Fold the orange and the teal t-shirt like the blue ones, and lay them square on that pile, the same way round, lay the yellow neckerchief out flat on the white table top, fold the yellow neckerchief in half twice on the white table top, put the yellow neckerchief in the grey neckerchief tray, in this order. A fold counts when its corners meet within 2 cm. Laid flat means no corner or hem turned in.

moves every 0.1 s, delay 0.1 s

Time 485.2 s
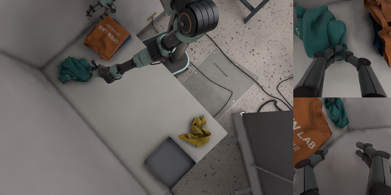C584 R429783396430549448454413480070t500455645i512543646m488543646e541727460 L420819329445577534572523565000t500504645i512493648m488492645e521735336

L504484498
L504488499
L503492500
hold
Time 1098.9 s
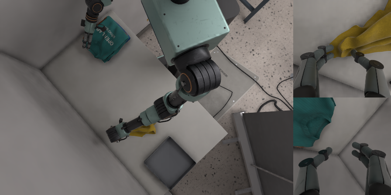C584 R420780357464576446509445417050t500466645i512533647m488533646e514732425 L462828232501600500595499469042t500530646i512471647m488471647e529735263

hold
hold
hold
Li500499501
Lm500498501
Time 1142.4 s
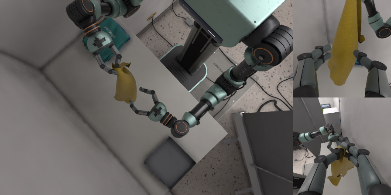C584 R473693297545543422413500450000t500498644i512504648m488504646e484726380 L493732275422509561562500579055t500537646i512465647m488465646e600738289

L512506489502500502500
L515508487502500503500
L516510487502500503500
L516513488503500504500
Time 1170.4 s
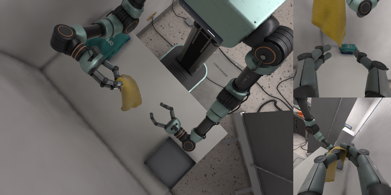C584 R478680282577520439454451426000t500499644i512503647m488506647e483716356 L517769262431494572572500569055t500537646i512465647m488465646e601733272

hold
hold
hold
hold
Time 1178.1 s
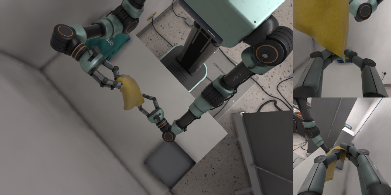C584 R478679282577520439454451426000t500499644i512503647m488506647e483716356 L498765277440486579580500560007t500513645i512489647m488487646e582731276

Lt500496500i500505500m500504500
Lt500496500i500504500m500504500
Lt500496500i500504500m500504500
Lt500495500i500505500m500504500
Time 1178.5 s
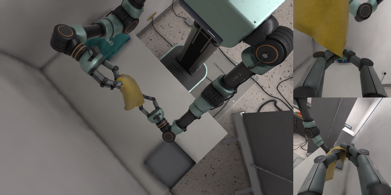C584 R478679282577520439454451426000t500499644i512503647m488506647e483716356 L498765277440486579580500560000t500508645i512495647m488491646e582731276

Lt500495500m500504501
Lt500494499m500504500
Lt500498499i500503499m500505500
Lt500490495i500509496m500506497
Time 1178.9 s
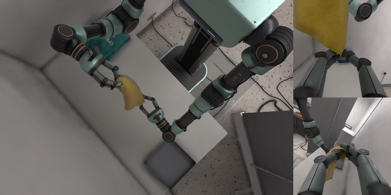C584 R478679282577520439454451426000t500499644i512503647m488506647e483716356 L498765277440486579580500560000t500507647i512495648m488495647e582731276

Lt500479489i500518491m500514493
Lt500470481i500525486m500521488
Lt500470480i500526485m500521487
hold
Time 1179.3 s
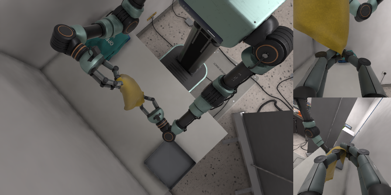C584 R478679282577520439454451426000t500499644i512503647m488506647e483716356 L498765277440486579580500560000t500504646i512497648m488498646e582731276

Lt500473482i500524486m500519489
hold
hold
hold
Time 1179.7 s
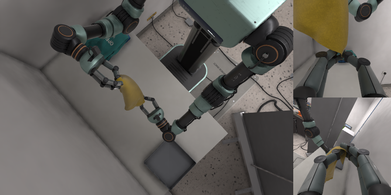C584 R478679282577520439454451426000t500499644i512503647m488506647e483716356 L498765277440486579580500560000t500502645i512498647m488499645e582731276

Lt500474482
L502501500
L501500500
L502500500
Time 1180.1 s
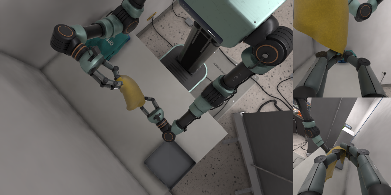C584 R478679282577520439454451426000t500499644i512503647m488506647e483716356 L498765277440486579580500560000t500502645i512497647m488499645e582731276

L501498499
hold
L501499499
hold
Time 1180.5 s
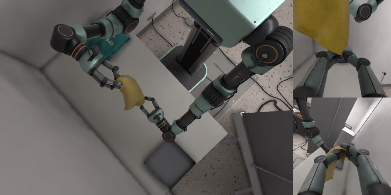C584 R478679282577520439454451426000t500499644i512503647m488506647e483716356 L498764278440486579580500560000t500502645i512498647m488499645e583731276

hold
hold
hold
hold
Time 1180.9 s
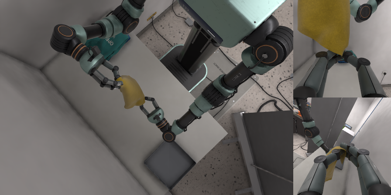C584 R478679282577520439454451426000t500499644i512503647m488506647e483716356 L498764277440486579580500560000t500502645i512498647m488499645e583731276

hold
hold
hold
hold
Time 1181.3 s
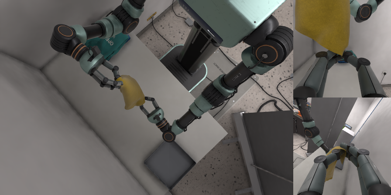C584 R478679282577520439454451426000t500499644i512503647m488506647e483716356 L498764277440486579580500560000t500502645i512498647m488499645e583731276

hold
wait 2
R503502500 L503502499
R502503502499500501500 L505502499499500499500
R502505505499500502500 L508503498498500498500
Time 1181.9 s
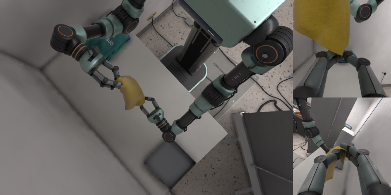C584 R478680282577520439454451426000t500499644i512503647m488506647e483716356 L498764277440486579580500560000t500502645i512498647m488499645e583731276

R502507507498500503500 L510503496498499497500
R502509510498500504500 L513503495497498497500
R501511512498500505500 L515503494496498496500
R501514515498501506500 L519504493495498495500
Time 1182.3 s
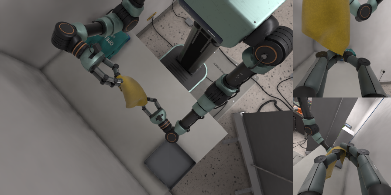C584 R478682285576521439456448427000t500499644i512502647m488506647e483718360 L501765276439491578579499562000t500502644i512497648m488499645e588733278

R501517518497501507500 L520503492495498495500
R501517518497501507500 L521503493495498494500
R501518517497500507500 L520502493494498494500
R502519516497500506500 L520502492494497494500
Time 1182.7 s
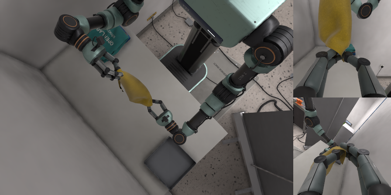C584 R477688293573525436459441430000t500499644i512502647m488506647e483722369 L509766273436502577577498564000t500502644i512499647m488499645e598735279

R502520516497500506500 L519501492494497495500
R503520516497501507500 L519501493495498495500
R503520515497501507500 L518500494495498494500
R503520515497501507500 L518500494495498494500
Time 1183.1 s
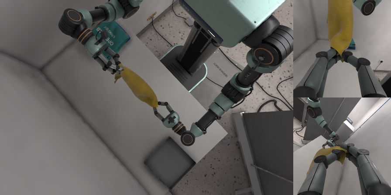C584 R477696300570529434464435433000t500499644i512502647m488505647e484726380 L516766270434513574574497567000t500501644i512498647m488499645e609736280

R503520515497500507500 L518499494494498494500
R503520514497500507500 L518499494494498495500
R503521514497500507500 L517499494494498495500
R504522514497501506500 L517499495495498495500
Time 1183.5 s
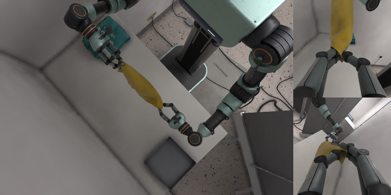C584 R477704306566532432470429437000t500499643i512503647m488505647e485728392 L523766268434525570572497569000t500501644i512498647m488499645e618735280

R505522513497501506500 L516498496495498494500
R505522512498501506500 L516498496495498494500
R505522512498501507500 L515497496495498495500
R506523512497500507500 L514497496495498495500
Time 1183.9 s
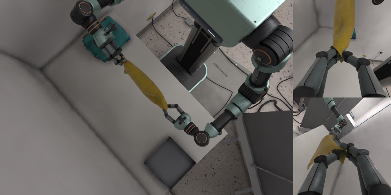C584 R477712312562535430475424440000t500499643i512503647m488505647e488728405 L529765266434536566570496572000t500501644i512498647m488499645e627733279

R506524511497500507500 L514497496494498495500
R506523510498501506500 L514496497494498495500
R507523510498501506500 L514495498495498495500
R507523510497500506500 L513495499495498495500
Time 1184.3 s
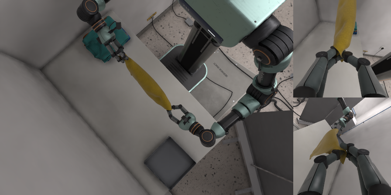C584 R478721317558538428482420443000t500499643i512503647m488505647e491727417 L534763264435546561567497574000t500501644i512498647m488499645e635730277

R507523509497500506500 L512496499495498495500
R508524509498501506500 L512496499495498495500
R508524508498501506500 L512495499495498495500
R508524507497500506500 L512495499495498495500
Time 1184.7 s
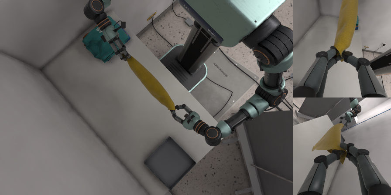C584 R480731322553540425488416447000t500500643i512502647m488505647e495724427 L538761264437555555565497576000t500501644i512498648m488499645e642726275

R509524507497500506500 L511494500495498495500
R509524507498501506500 L511494501495499495500
R510524507498501506500 L511494501495499495500
R510524506498501506500 L511494501496498495500
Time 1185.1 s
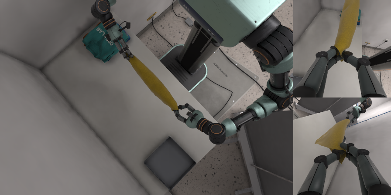C584 R483740326549541423494414450000t500500643i512503647m488505647e501723434 L542758264440563549562498578000t500501644i512498648m488499645e648720272

R510524505497501506500 L511494502495498495500
R509521504498500506500 L510495502496499495500
R509519504498500505500 L509496502496499496500
R508515502499500503500 L508497501497499497500
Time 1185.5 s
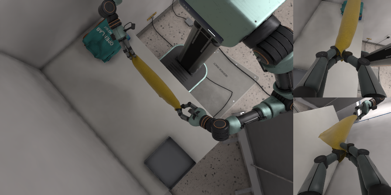C584 R486749329545542421501412453000t500500643i512502647m488505647e507722437 L545755265444570543560499580000t500501644i512498648m488499645e653715269

R507513501499500503500 L507497501498500498500t500475483
R505509500 L506498501499500499500
R504506500 L505499500499500499500
hold
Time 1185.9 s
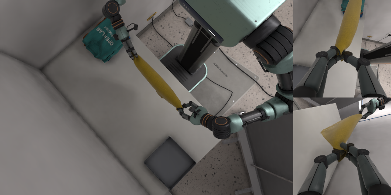C584 R487754330543542420504411455000t500500643i512503647m488505647e511723438 L546754265446574540559500581000t500501644i512498648m488499645e655713267

hold
L504501500
hold
hold
hold
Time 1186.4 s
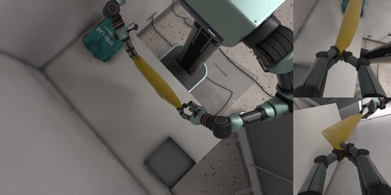C584 R487755330543543420504411455000t500500643i512503647m488505647e511723438 L546754265446574540559500581000t500501644i512498648m488499645e655713267

hold
R503501498
hold
R504501498 L506501500
R506502499 L508502501
R510503501 L511503502501501501500
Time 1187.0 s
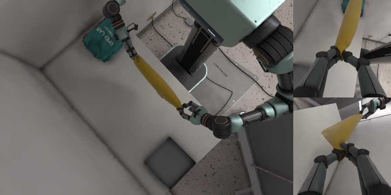C584 R487755330543543420504411455000t500500643i512503647m488505647e511723438 L546754265446574540559500581000t500501644i512498648m488499645e655712267

R514504503499500501500 L514504503
R518506504 L518505504502501502500
R521507505500500500500 L520506505502501502500
R522507505 L522507505502501502500
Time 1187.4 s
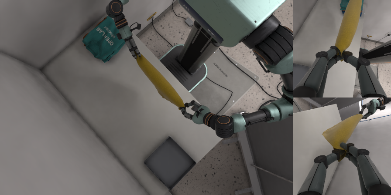C584 R492756332542542420505411455000t500500643i512503647m488505647e515722441 L550755266445573541560500580000t500501644i512498648m488499645e660706265

R521508505 L522507505502502502500
R521508505 L521507504502502503500
R521508505 L521507504502501503500
R521508505 L521507504502501502500
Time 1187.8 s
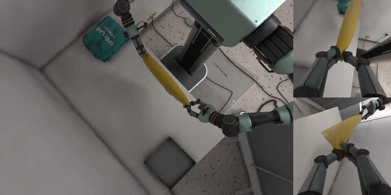C584 R499759335542542420504411455000t500500643i512503647m488505647e521720444 L557758268444570543561500579000t500501644i512498648m488499645e665694260

R522508505 L521507504502502502500
R522508505 L521507503502502502500
R521508505 L521507503503501502500
R521509505 L520508503503501503500
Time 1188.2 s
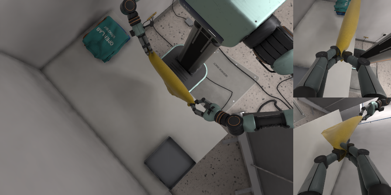C584 R507761338542542420504411455000t500500643i512503647m488505647e529719446 L563761271442567546562500578000t500501644i512498647m488499645e667683255

R521509505 L519508503502502503500
R521509505 L519508503502502503500
R520509505 L519509503502502502500
R520510506500500500500 L518509502502501502500
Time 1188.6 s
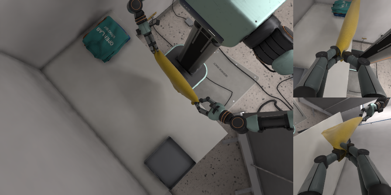C584 R515765341542542420504411455000t500500643i512503647m488505647e537717447 L570764273441563550564500577000t500501644i512498647m488499645e667679254

R521510506500501500500 L518509502501501501500
R521510506 L517509503501502501500
R521509505500502500500 L516509503
R520509506500502500500 L516509502501502501500
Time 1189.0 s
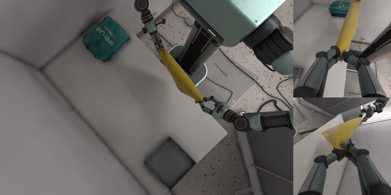C584 R522768345541542419503411455000t500500643i512503647m488505647e545714448 L576768275440561552565500576000t500501644i512498647m488499645e669680256

R520510506500502500500 L516509502
R520510505500502501500 L515510503501502500500
R518510505500502501500 L513510502500502500500
R512507502 L509507501
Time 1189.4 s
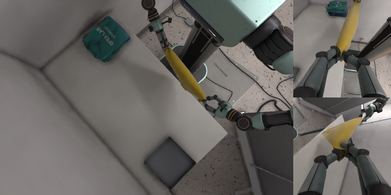C584 R530772348539542418502411455000t500500643i512503647m488505647e554711448 L581771276441560554567500574000t500501644i512498647m488499645e671682260

L505504500500501500500
R502501498
hold
L501501498
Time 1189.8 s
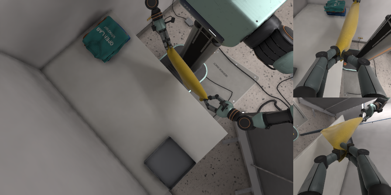C584 R532773349538543418502411455000t500500643i512503647m488505647e557709447 L583773277441560555568500573000t500501644i512498647m488499645e671683262

L502501498
hold
hold
R507507500500502500500 L505508499501501501500
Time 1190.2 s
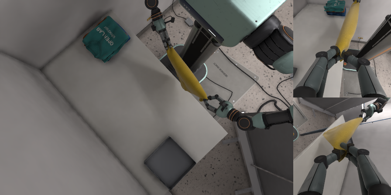C584 R532773349538543418502411455000t500500643i512503647m488505647e557709447 L583773277441560555568500573000t500501644i512498647m488499645e671683262

R512514502500503500500 L507514499501502501500
R513519502500503500500 L506518499500502500500
R509520500501502501500 L504520499498502498500
R505521499502502501500 L500522498498501497500
